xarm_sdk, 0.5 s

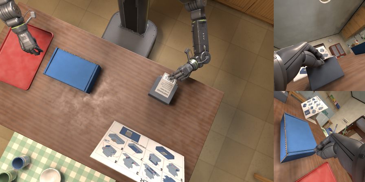R 514 -219 152, 15 15 -98, 69 70 21, 0, tips 12 38 103, 21 40 105, 4 42 105, -8 35 51, -18 33 46. L 349 427 77, 71 -56 -44, -50 5 -87, 2, tips 13 -32 105, 20 -44 106, 5 -49 106, -8 -34 55, -18 -33 50. Base. Camera 608 341 1047, -12 -5 -99, -41 91 1
right.set_servo_cartesian([514.4, -218.7, 151.9, 167.9, 0.0, 135.5])
right.set_gripper_position(0)
right.move_thumb(11.8, 37.7, 102.6)
right.move_index(21.1, 40.3, 105.0)
right.move_middle(3.6, 42.1, 105.4)
right.move_ring(-8.1, 34.5, 50.6)
right.move_little(-18.1, 33.3, 45.9)
left.set_servo_cartesian([348.9, 427.5, 76.7, -116.7, -14.1, -121.3])
left.set_gripper_position(22)
left.move_thumb(12.7, -32.0, 105.3)
left.move_index(20.2, -44.1, 106.0)
left.move_middle(5.1, -49.3, 105.9)
left.move_ring(-8.2, -33.7, 55.4)
left.move_little(-18.3, -32.7, 50.1)
base.move(0.0, 0.0, 0.0)

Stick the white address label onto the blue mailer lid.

right.set_servo_cartesian([515.2, -218.8, 151.4, 167.9, 0.0, 135.5])
right.move_thumb(11.9, 39.8, 102.4)
right.move_index(20.5, 40.7, 105.0)
right.move_middle(3.8, 41.3, 104.6)
right.move_ring(-8.2, 34.6, 50.4)
right.move_little(-18.0, 33.3, 45.9)
left.set_servo_cartesian([338.1, 428.1, 86.0, -116.7, -14.1, -121.3])
left.set_gripper_position(1)
left.move_thumb(13.7, -44.3, 99.7)
left.move_index(18.3, -38.2, 103.0)
left.move_middle(5.1, -42.5, 102.4)
left.move_ring(-8.2, -33.7, 52.4)
left.move_little(-17.3, -32.7, 48.1)
base.move(0.1, 0.0, 0.0)
